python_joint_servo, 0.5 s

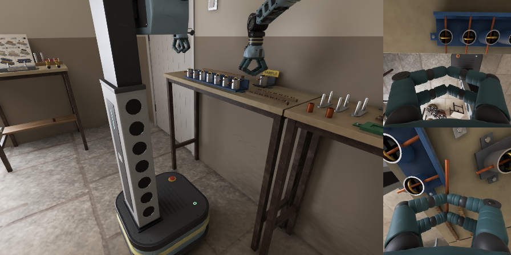R joints 93 45 -114 110 -95 68 -90, 429 -164 885, 0 0 -100, 91 -41 0, 0, tips 19 -6 109, 19 6 109, -19 6 109, -19 -6 109. L joints 93 82 -101 139 -96 84 -33, 325 265 960, 0 0 -100, 0 -100 0, 0, tips 19 6 109, 19 -7 109, -19 -7 108, -19 6 108. Torso joints 729. Base. Camera -314 -755 1063, 51 74 -43, 82 -57 -1
right.servo_j([1.629, 0.782, -1.991, 1.916, -1.666, 1.194, -1.572])
right.gripper.move(0.000)
right.move_thumb(0.019, -0.006, 0.109)
right.move_index(0.019, 0.006, 0.109)
right.move_middle(-0.019, 0.006, 0.109)
right.move_ring(-0.019, -0.006, 0.109)
left.servo_j([1.620, 1.433, -1.767, 2.429, -1.680, 1.470, -0.574])
left.gripper.move(0.000)
left.move_thumb(0.019, 0.006, 0.109)
left.move_index(0.019, -0.007, 0.109)
left.move_middle(-0.019, -0.007, 0.108)
left.move_ring(-0.019, 0.006, 0.108)
torso.move(0.729)
base.move(0.000, 0.000, 0.000)

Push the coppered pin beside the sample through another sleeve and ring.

right.servo_j([1.594, 0.502, -1.923, 2.110, -1.726, 1.263, -0.375])
right.move_thumb(0.019, 0.003, 0.102)
right.move_index(0.019, -0.007, 0.098)
right.move_middle(-0.019, -0.007, 0.098)
right.move_ring(-0.019, 0.006, 0.099)
left.servo_j([1.621, 1.433, -1.765, 2.429, -1.678, 1.471, -0.574])
left.move_thumb(0.019, 0.005, 0.108)
left.move_index(0.019, -0.006, 0.107)
left.move_middle(-0.019, -0.005, 0.107)
left.move_ring(-0.019, 0.005, 0.107)
